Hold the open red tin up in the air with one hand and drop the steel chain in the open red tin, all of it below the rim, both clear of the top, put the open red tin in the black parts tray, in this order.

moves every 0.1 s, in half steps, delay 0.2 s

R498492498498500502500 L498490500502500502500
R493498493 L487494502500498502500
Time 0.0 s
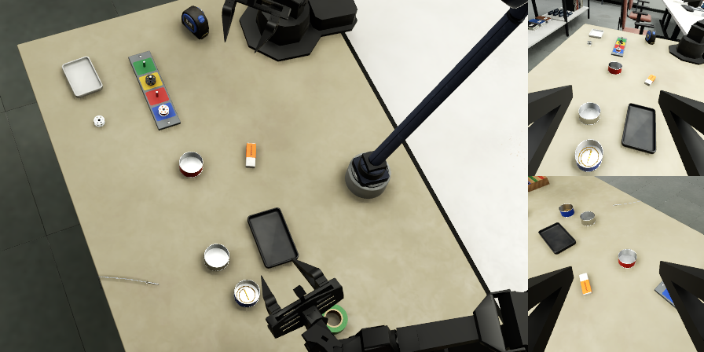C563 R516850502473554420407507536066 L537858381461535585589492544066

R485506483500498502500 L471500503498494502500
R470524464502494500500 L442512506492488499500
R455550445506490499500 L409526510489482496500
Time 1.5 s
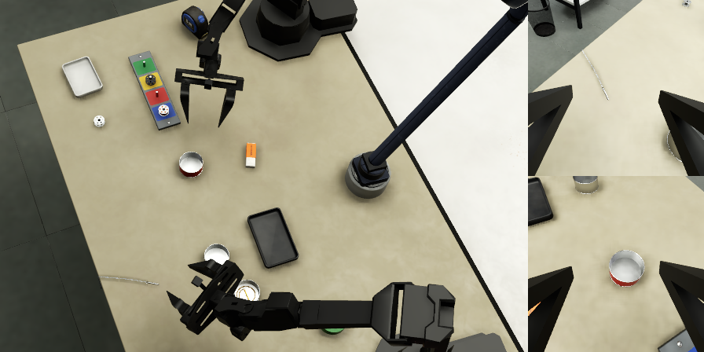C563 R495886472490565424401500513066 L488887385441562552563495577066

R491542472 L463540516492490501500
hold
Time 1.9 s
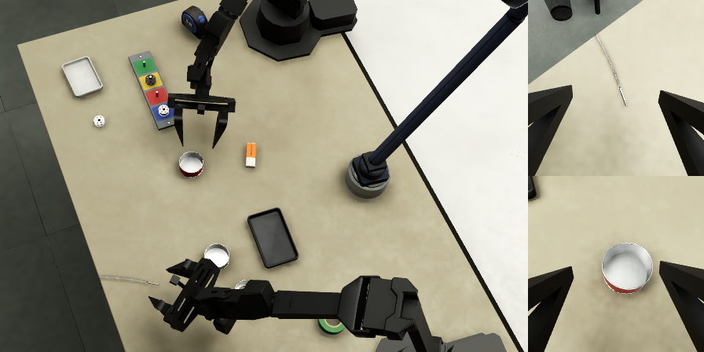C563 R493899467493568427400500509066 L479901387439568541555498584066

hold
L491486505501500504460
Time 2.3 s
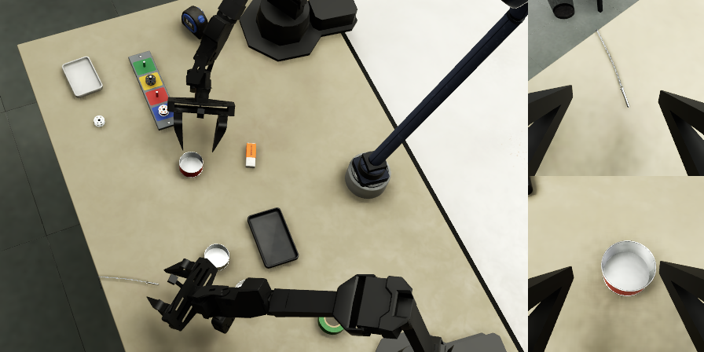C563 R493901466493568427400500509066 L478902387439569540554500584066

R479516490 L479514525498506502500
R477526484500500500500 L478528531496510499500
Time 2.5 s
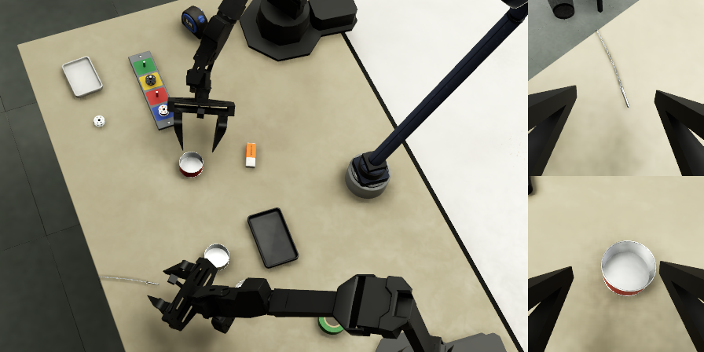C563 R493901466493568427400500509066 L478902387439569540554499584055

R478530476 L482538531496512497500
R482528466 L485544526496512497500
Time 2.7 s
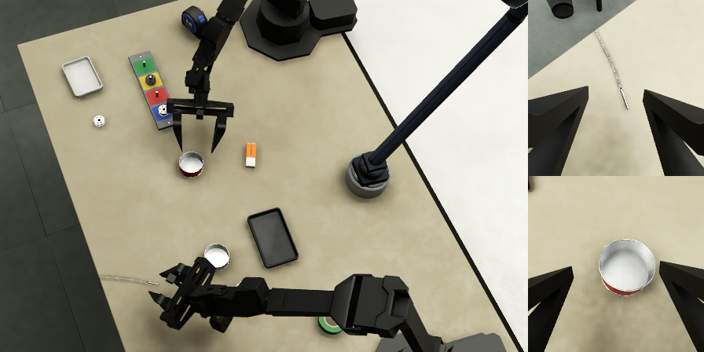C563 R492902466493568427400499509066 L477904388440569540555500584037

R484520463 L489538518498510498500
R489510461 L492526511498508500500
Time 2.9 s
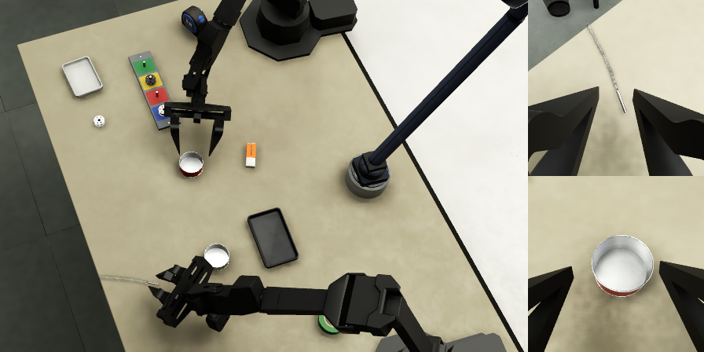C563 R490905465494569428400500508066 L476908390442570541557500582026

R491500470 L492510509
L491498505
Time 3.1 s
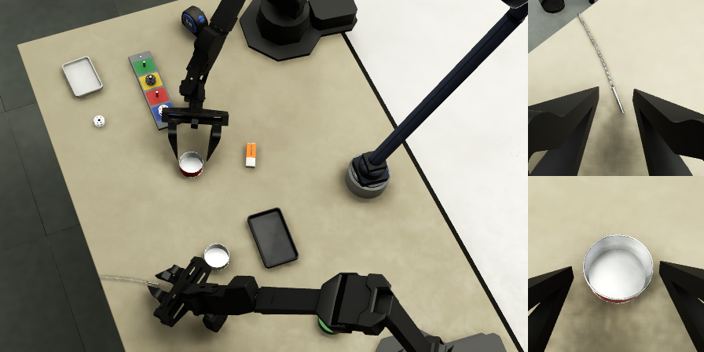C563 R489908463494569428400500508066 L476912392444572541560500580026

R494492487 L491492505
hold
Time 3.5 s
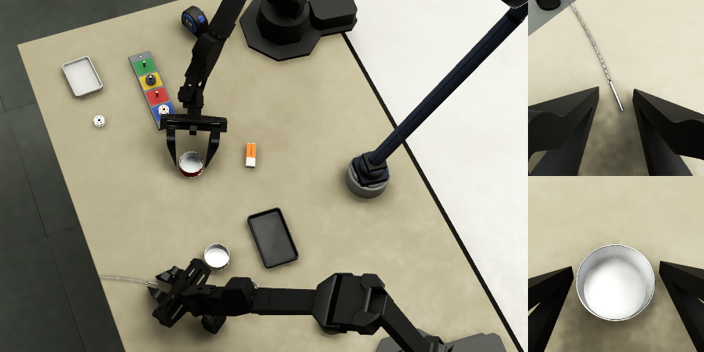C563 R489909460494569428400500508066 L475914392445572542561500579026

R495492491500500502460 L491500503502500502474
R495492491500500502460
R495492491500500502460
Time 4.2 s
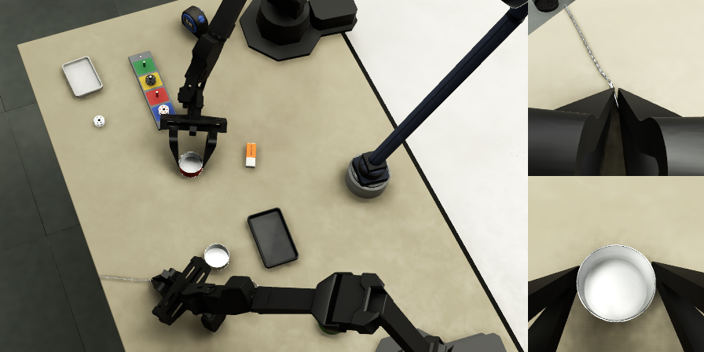C563 R489909460494569428400500508054 L475914393445571543561500579000

hold
hold
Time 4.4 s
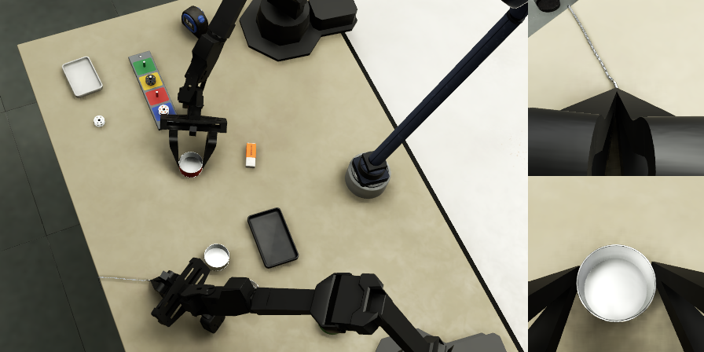C563 R489909460494569428400500508054 L475914393445572543561500579000

hold
hold
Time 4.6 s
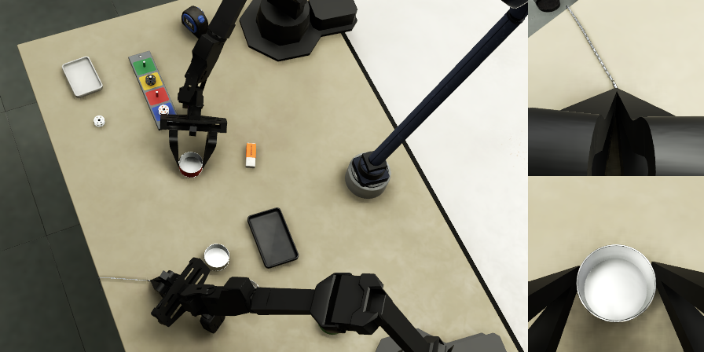C563 R489909460494569428400500508054 L475914393445572543561500579000

hold
hold
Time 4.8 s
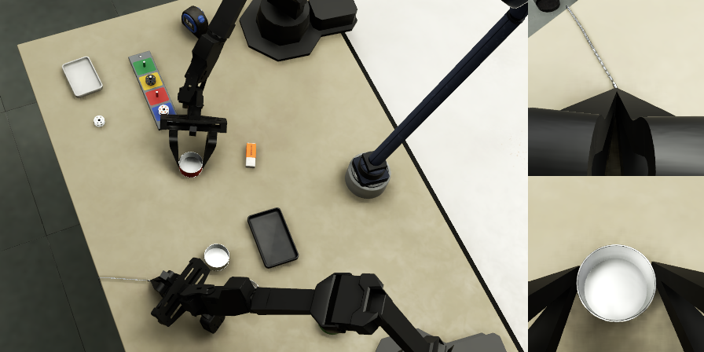C563 R489909460494569428400500508054 L475914393445572543561500579000

hold
hold
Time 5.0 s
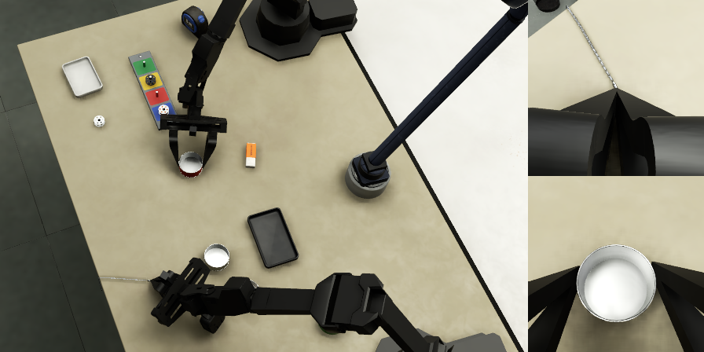C563 R489909460494569428400500508054 L475914393445572543562500579000

hold
hold
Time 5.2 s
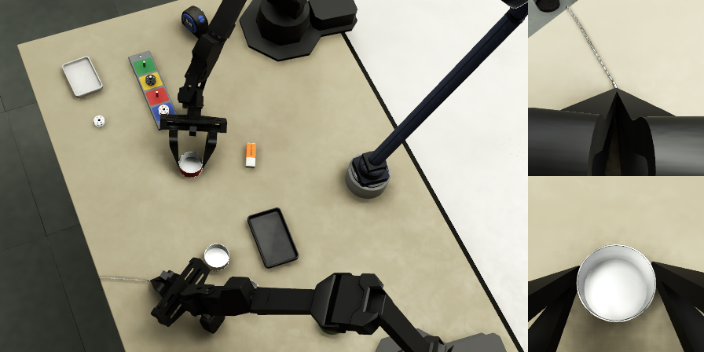C563 R489909460494569428400500508054 L475914393445572543562500579000

hold
hold
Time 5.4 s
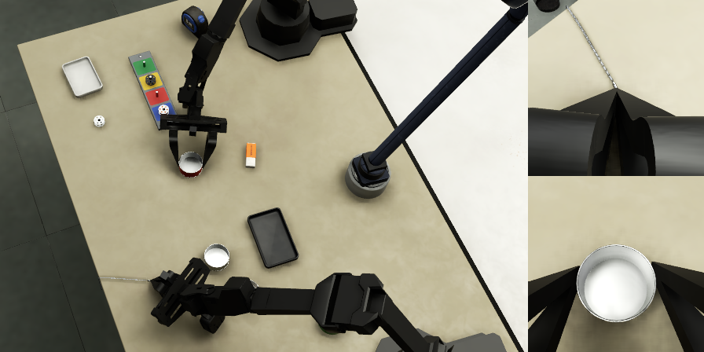C563 R489909460494569428400500508054 L475914393445572543562500579000

L496486499500498500500
L498472500500496500522
L497464504498490500500
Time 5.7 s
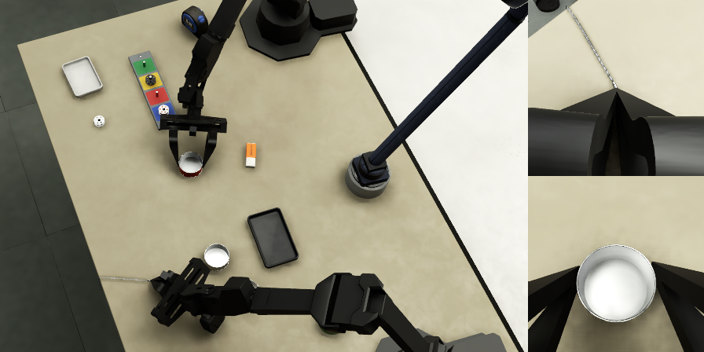C563 R489909460494569428400500508054 L475914393445572543562500579000

L497460508498488500500
L491462505497484504500
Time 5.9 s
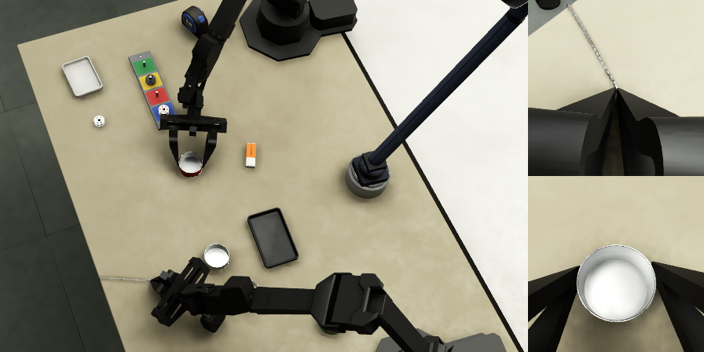C563 R489909460494569428400500508054 L475915393446573542560499580006

L487464502497486506500
L485472503499490508500
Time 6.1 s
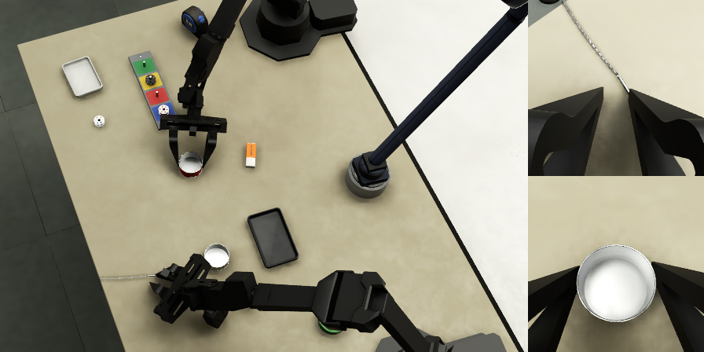C563 R489909460494569428400500508054 L476915394447575539557498582022

L485480503
L485486503501496508500
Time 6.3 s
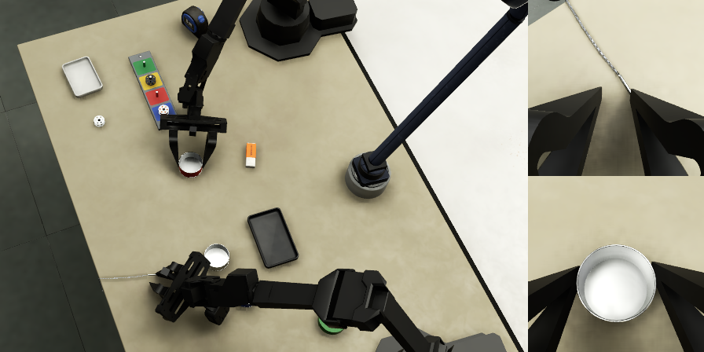C563 R489909460494569428400500508054 L476915393446576536554498584022

L487494502
hold
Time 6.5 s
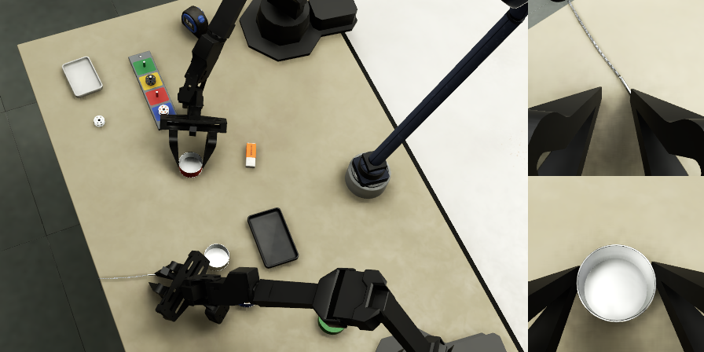C563 R489909460494569428400500508054 L476915393444575535553499585022

L493496503
hold
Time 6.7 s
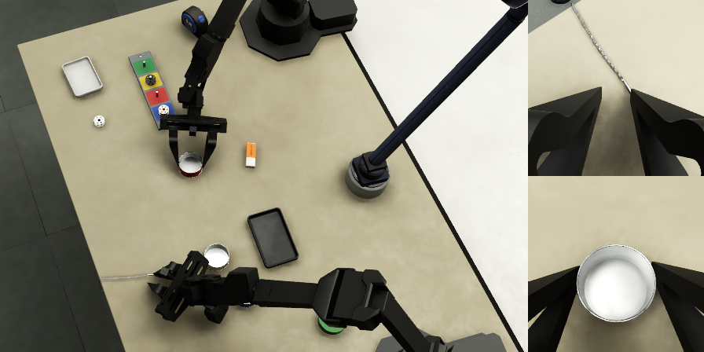C563 R489909460494569428400500508054 L475915393443575535552500585022

hold
L495480503
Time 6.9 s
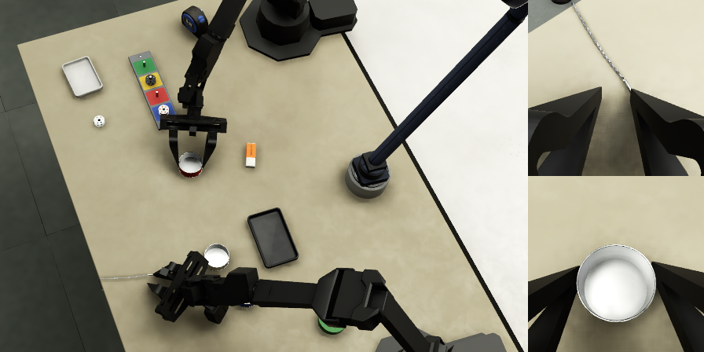C563 R489909460494569428400500508054 L475915393443574535552500586022

L497466506500500502500
L499454508497496495500
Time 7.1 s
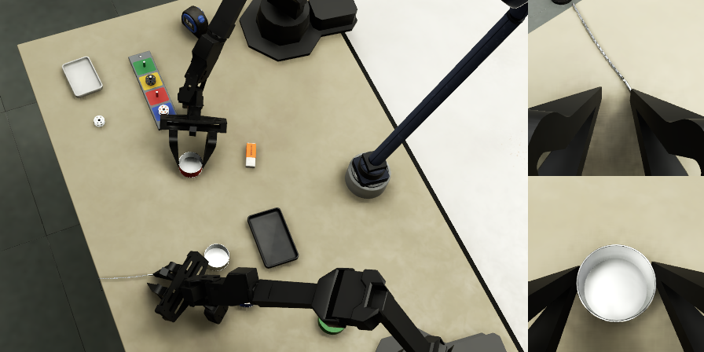C563 R489909460494569428400500508054 L475915393443574535552500586022

L500446512495490491500
L501442518492486488500
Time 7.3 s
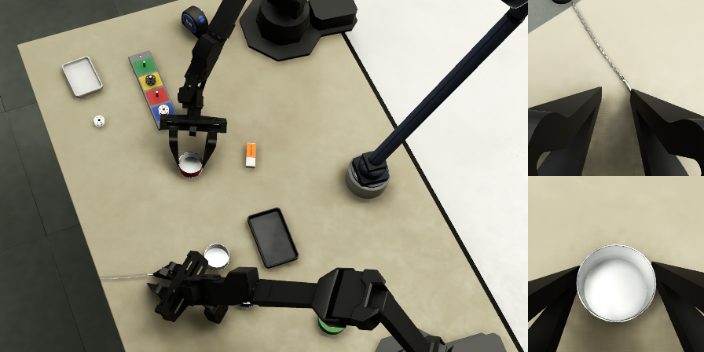C563 R489909460494569428400500508054 L475915393443575534551500586022

L498440522490486490500
L494440521489488492500
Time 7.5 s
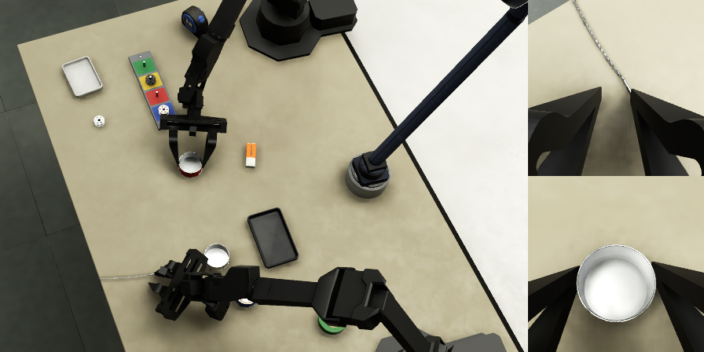C563 R489909460494569428400500508054 L476916393447579531547497588022

L489442514491490496500
L486450510494494501500
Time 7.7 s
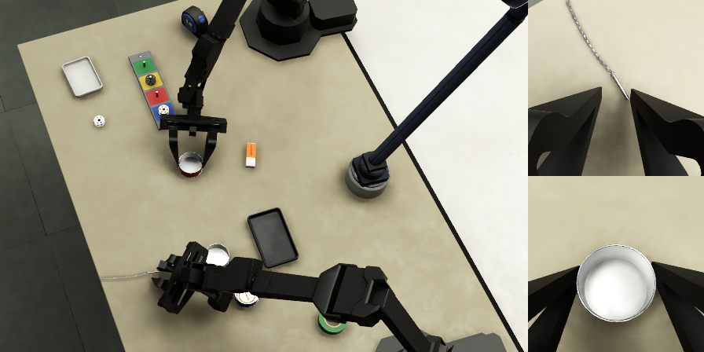C563 R489909460494569428400500508054 L477915394450583526543497590022

L486456508
hold
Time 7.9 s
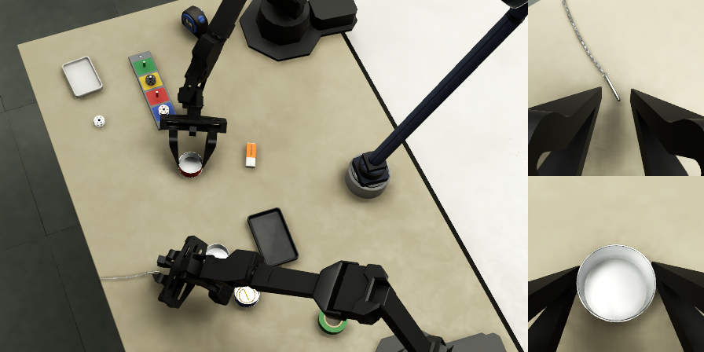C563 R489909460494569428400500508054 L477913395452585522540499592022

hold
L485478503
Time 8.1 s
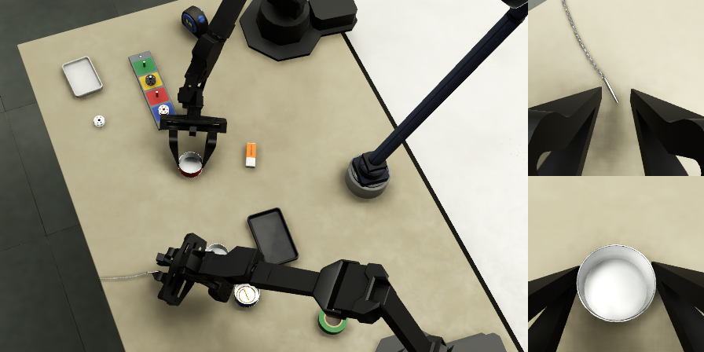C563 R489909460494569428400500508054 L477912395452585521540500592022

L482488499
L480498498
L480508496
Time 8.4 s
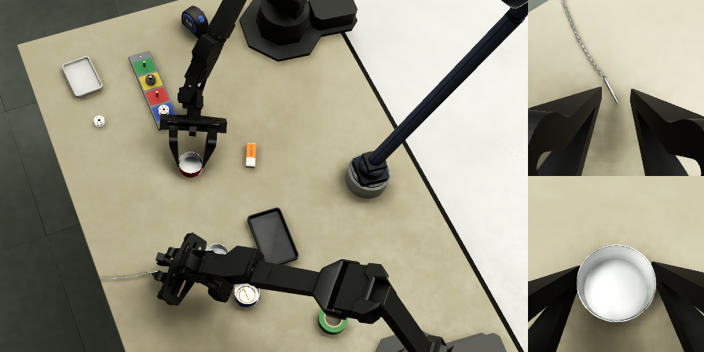C563 R489909460494569428400500508054 L477912395452586521540500592022

L482510497501498504500
L484508499
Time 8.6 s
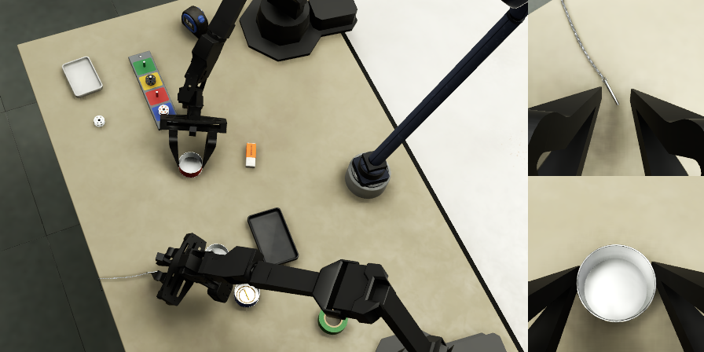C563 R489909460494569428400500508054 L476913395452585521540500592022

hold
hold
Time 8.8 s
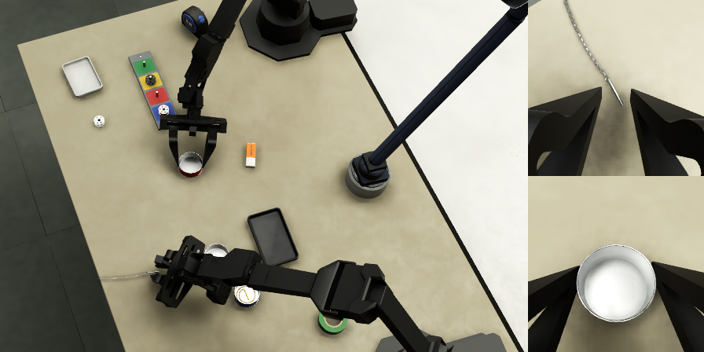C563 R489909460494569428400500508054 L476915394452585521540500592022

hold
hold
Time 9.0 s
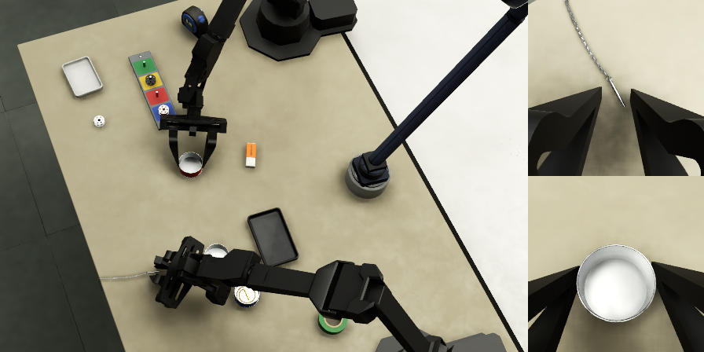C563 R489909460494569428400500508054 L475915394452585521540500592022

L486496501
L483496503502500502478
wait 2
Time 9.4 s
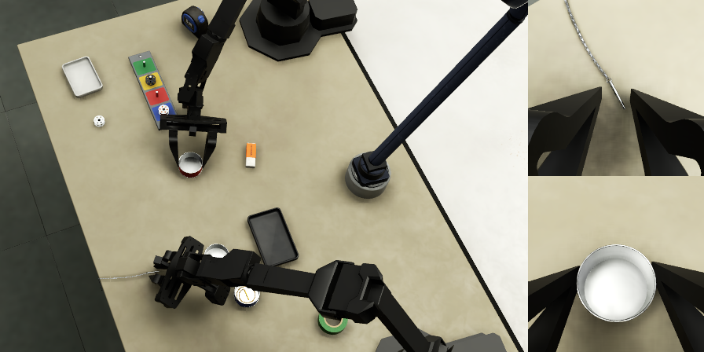C563 R489909460494569428400500508054 L475915394451585521540500592022

hold
hold
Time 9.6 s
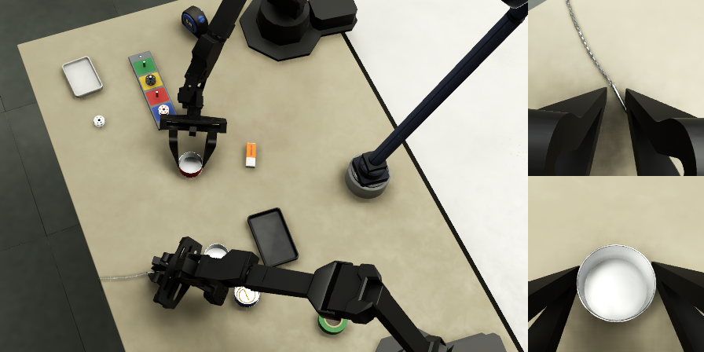C563 R489909460494569428400500508054 L474915394451585521539500592010

hold
hold
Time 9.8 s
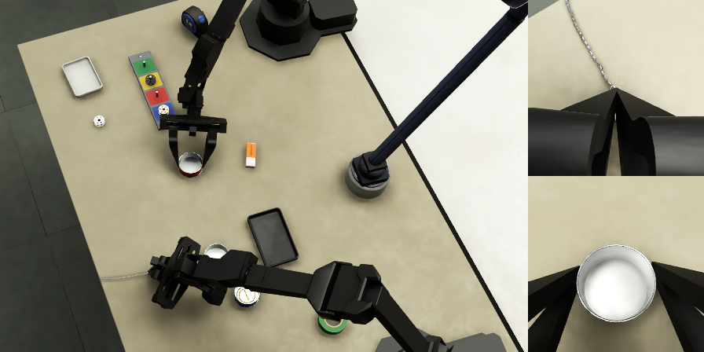C563 R489909460494569428400500508054 L473915394451584521539500592000

hold
hold
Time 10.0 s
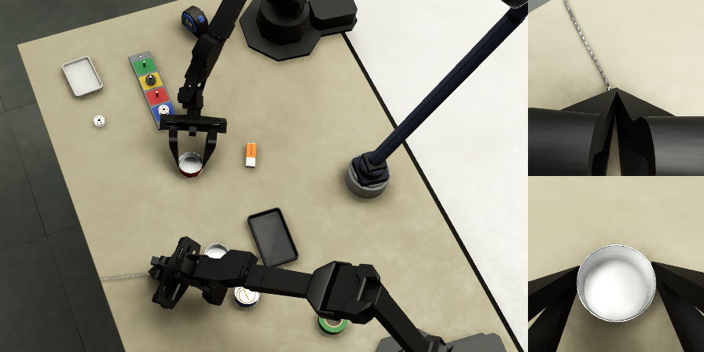C563 R489909460494569428400500508054 L473916394451585521539500592000

hold
hold
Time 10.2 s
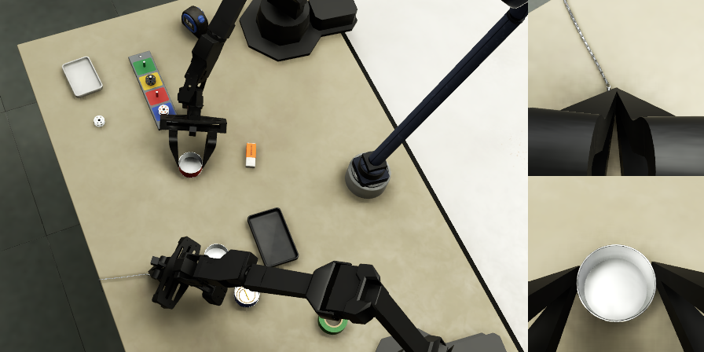C563 R489909460494569428400500508054 L473916394451585521539500592000

hold
hold
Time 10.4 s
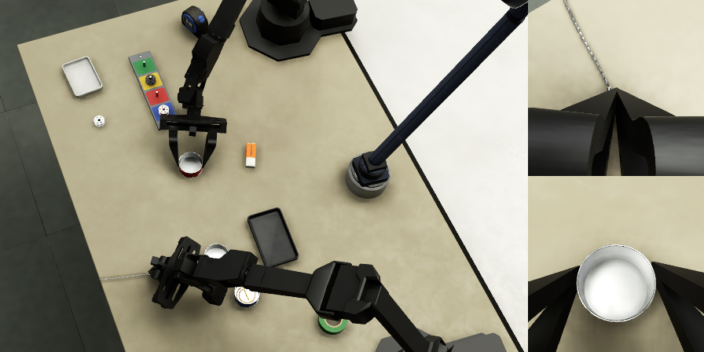C563 R489909460494569428400500508054 L473916394451585521539500592000

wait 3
L497474506500502502500
L497454504500504502500
L498444502
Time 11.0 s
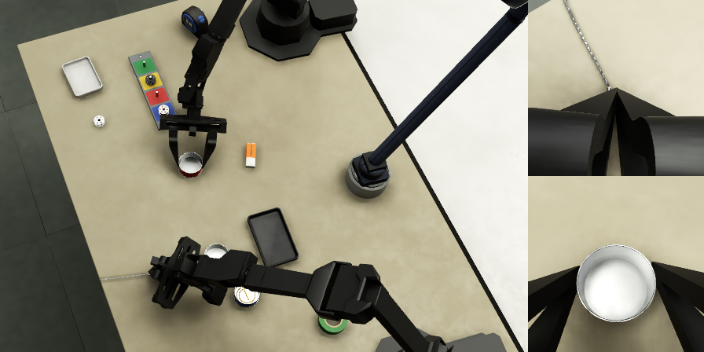C563 R489909460494569428400500508054 L473916394451585521539500592000

L498438498501504504518
L497438493503504507500
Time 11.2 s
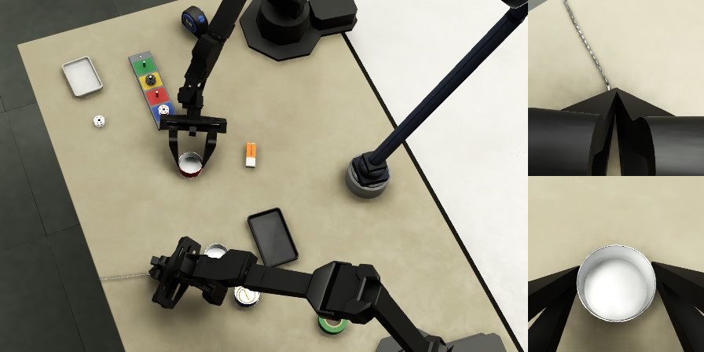C563 R489909460494569428400500508054 L474916394452585521540500592000

L494438491505504509500
hold
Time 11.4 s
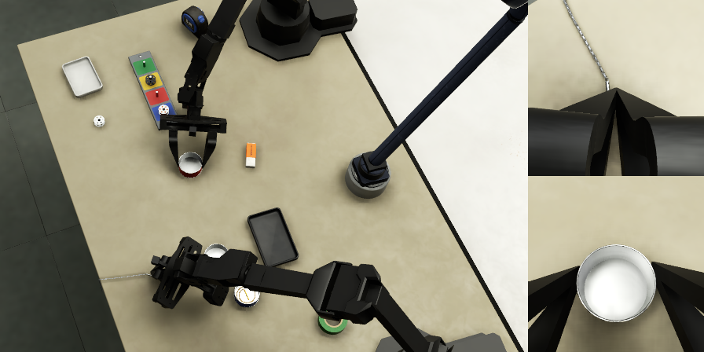C563 R489909460494569428400500508054 L475916394454586521541500591003

hold
hold
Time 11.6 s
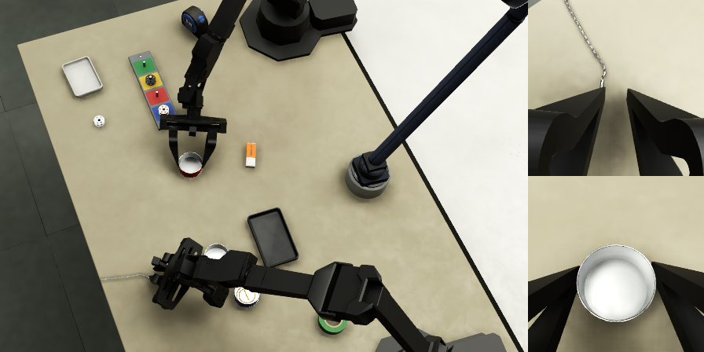C563 R489909460494569428400500508054 L475915393455586521543500590018

hold
L490444500
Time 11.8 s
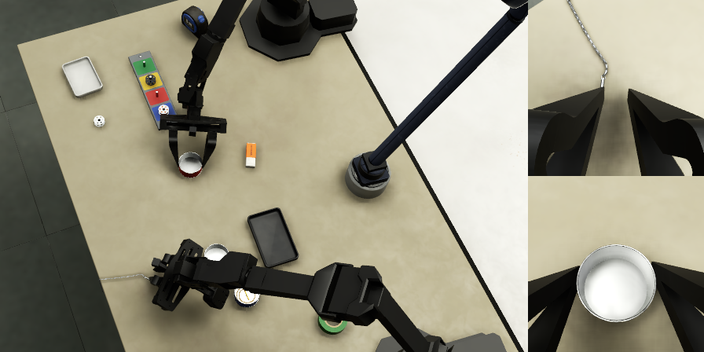C563 R489909460494569428400500508054 L475915393455586522543500590018

hold
hold
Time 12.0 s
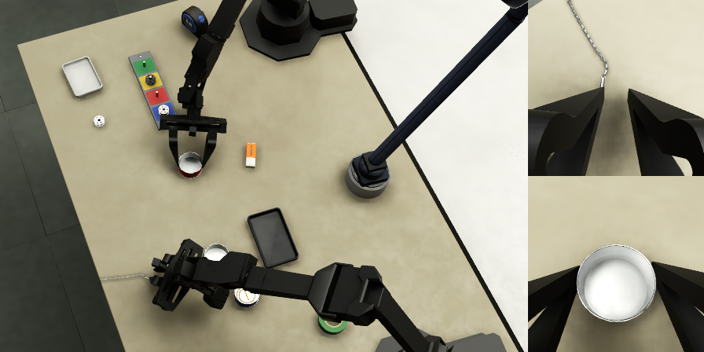C563 R489909460494569428400500508054 L475915393455586522543500590018

hold
hold
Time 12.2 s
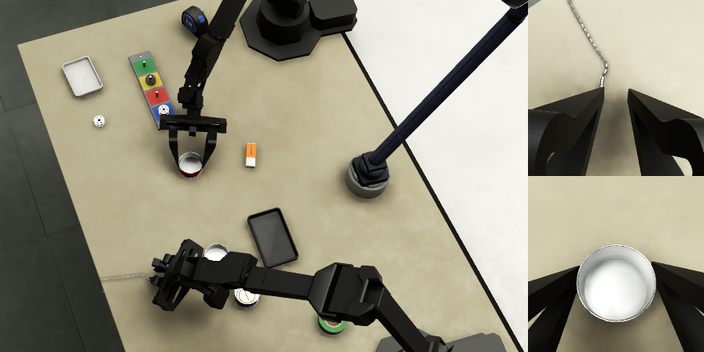C563 R489909460494569428400500508054 L475915393455587522543500590018

L490424500
L490408500
L488402500
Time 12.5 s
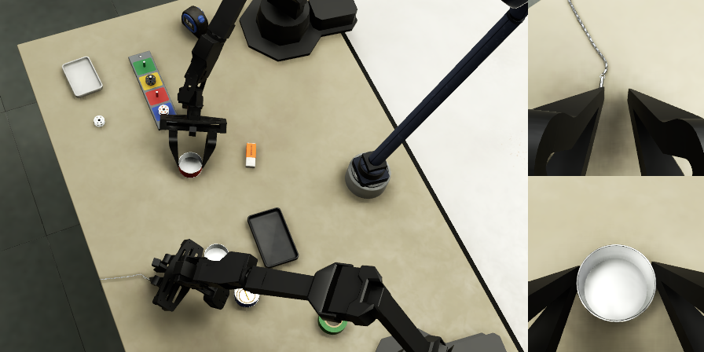C563 R489909460494569428400500508054 L475915393455587522543500590018

L484406499504502513500
L479416492505506515500
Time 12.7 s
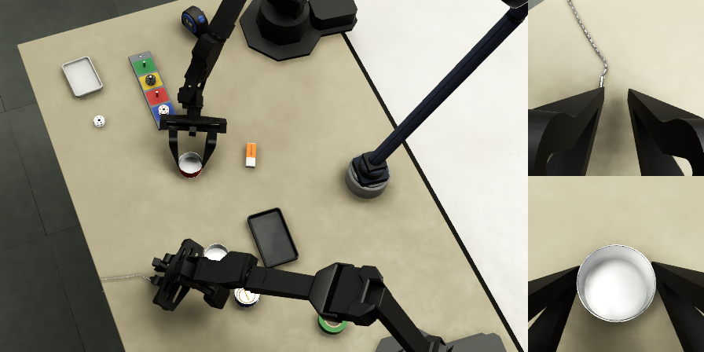C563 R489909460494569428400500508054 L476914393455587522543500590018

L476424486507510518500
L477430484509508518500
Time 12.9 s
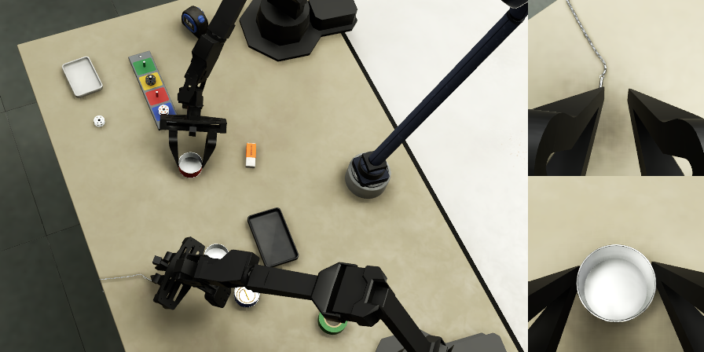C563 R489909460494569428400500508054 L476911393456587522543500590018

hold
hold
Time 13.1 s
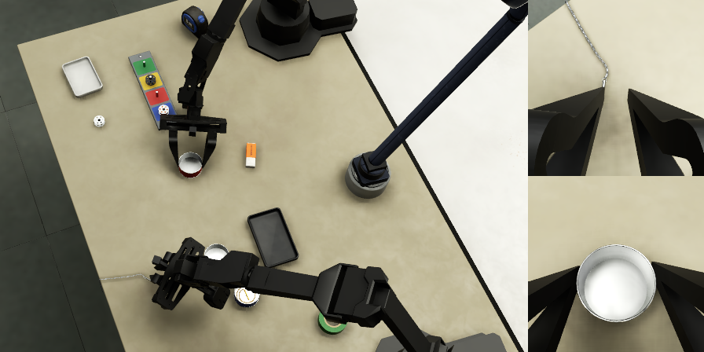C563 R489909460494569428400500508054 L476910392455586523546500589018

hold
L488470500
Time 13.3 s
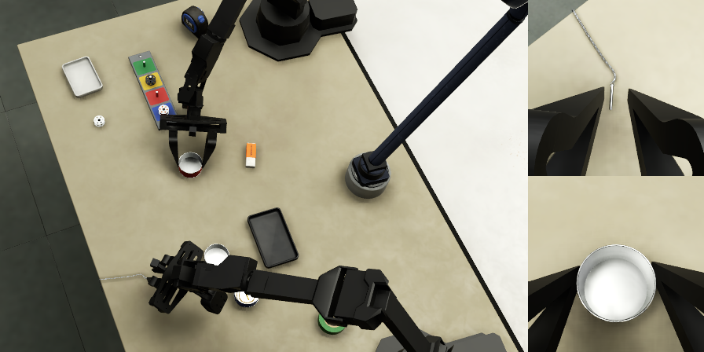C563 R489909460494569428400500508054 L475909391454585525548499588018

L488498498
L488516498502500511500
